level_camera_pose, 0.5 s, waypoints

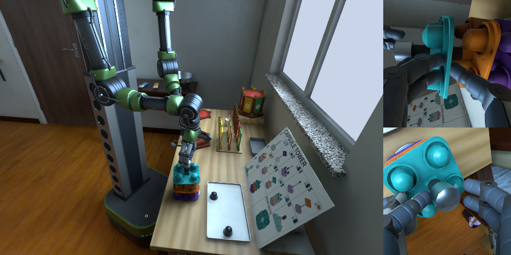R -5 540 606, -15 90 -40, -32 -43 -85, 38, tips 0 -28 146, 12 28 147, -12 27 147. L -5 605 661, -1 14 -99, 0 99 14, 3, tips 0 10 145, 12 -10 146, -12 -12 146. Base. Camera 722, 1 53 85, 100 -3 0
R499635401485590460468457415038t500500500i500500500m500500500 L499651415499514401500599514003t500500500i500500500m500500500 B500500500

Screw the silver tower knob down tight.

R498635401531591471567458439038t500501500i500501499m500501500 L499651415499514401500599514000t500486493i500509497m500513494
